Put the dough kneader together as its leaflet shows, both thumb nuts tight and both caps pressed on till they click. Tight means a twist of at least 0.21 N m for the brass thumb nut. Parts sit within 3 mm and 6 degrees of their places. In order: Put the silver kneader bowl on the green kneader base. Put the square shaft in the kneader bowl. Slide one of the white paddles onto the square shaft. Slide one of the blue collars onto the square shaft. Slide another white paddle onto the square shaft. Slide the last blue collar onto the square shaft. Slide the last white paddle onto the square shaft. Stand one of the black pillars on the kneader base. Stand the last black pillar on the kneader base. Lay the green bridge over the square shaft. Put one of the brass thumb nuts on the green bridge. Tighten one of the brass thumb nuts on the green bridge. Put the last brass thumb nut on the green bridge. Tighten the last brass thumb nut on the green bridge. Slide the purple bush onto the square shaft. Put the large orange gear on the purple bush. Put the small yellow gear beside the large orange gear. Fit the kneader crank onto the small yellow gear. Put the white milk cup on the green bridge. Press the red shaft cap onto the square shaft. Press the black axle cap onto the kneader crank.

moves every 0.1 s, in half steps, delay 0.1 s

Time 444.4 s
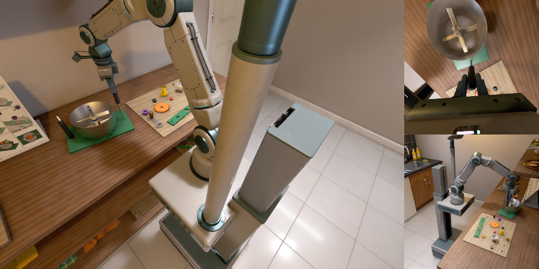C548 R408626422499600500468499595019e480531387

R500564500
R500566500
R500566500
R502564501
R502558501
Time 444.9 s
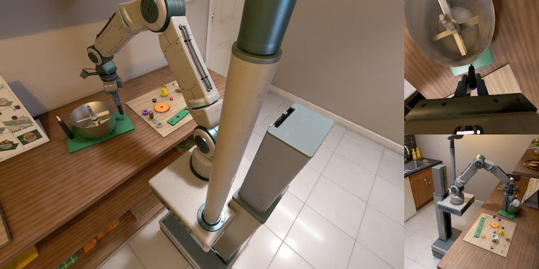C548 R408643423499600500468499595019e475535392

R500542500
R500528500500500500514
R500512500500500500510
hold
hold
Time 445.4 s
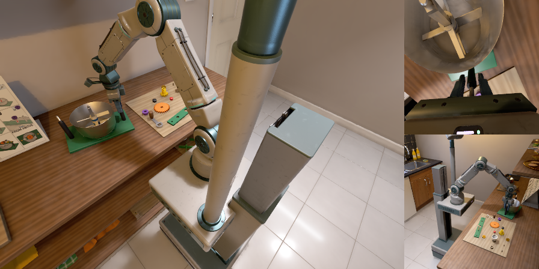C548 R408650423499600500468499595029e472538394

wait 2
R502486501
R504472502
R517452506500496500500
R537446511500492500506
R569468521500486500500
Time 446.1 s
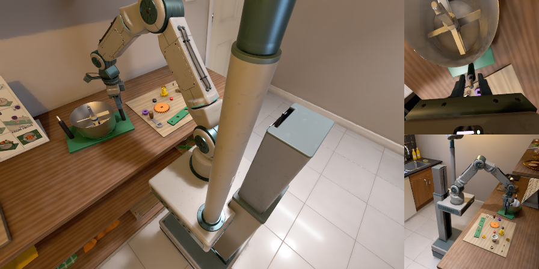C548 R411641424499600501465499594029e478534392

R594500530500480500510
R605522536499478497500
R607526536501476498505
R606526534500476500500
R607524535500476500504
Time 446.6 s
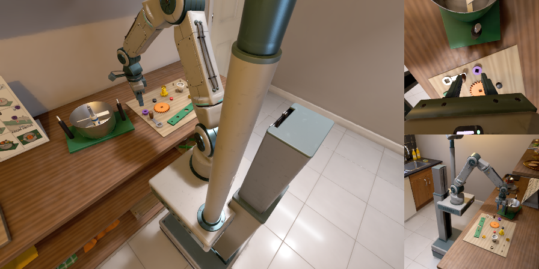C548 R437645432499600501448499585044e491529393

R607526535501476498500
R607526536501476498505
R607526536501478498500
R607526535500478500504
R606526534498476499500
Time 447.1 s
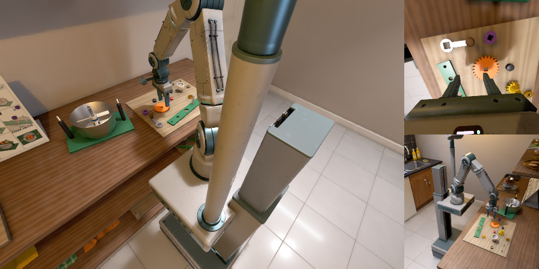C548 R464652442499600500431499573057e504528397

R606524534501476498503
R599522533501478498500
R588520528500482500500
R563516521500486500500
R540510514501492498500
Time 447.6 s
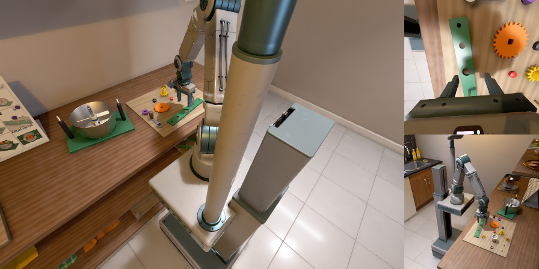C548 R487657450499600500419499559060e516530402

R517504506501496498500
R508502502500498500503
R502500501500500500500
hold
hold
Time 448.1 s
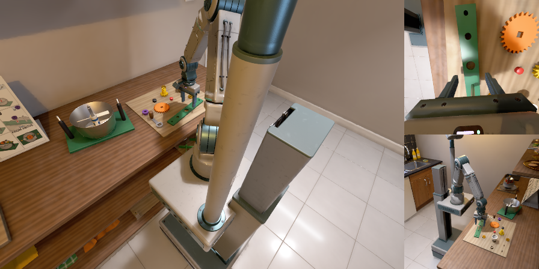C548 R489658450500600500418500558063e517530402

hold
R500508500
R501520498
R501536498
R500544500
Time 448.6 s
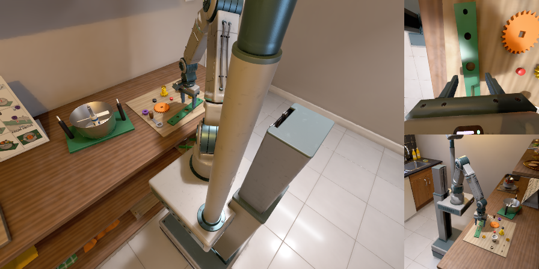C548 R490661450500600500418500558063e516532405

R500540500
R500528500
R501514498
R500504500
hold
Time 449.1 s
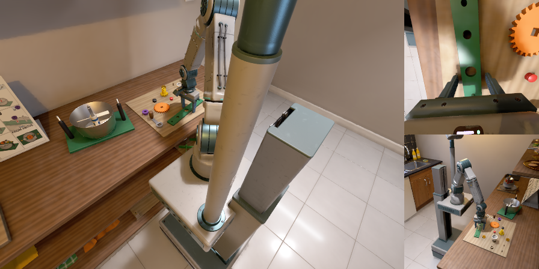C548 R490668450500600500418500558063e515535409

R500498500500500500460
R500498500500500500460
R500500500500500500460
R499500502500500500490
R500498500500500500490
R500486500500500500490
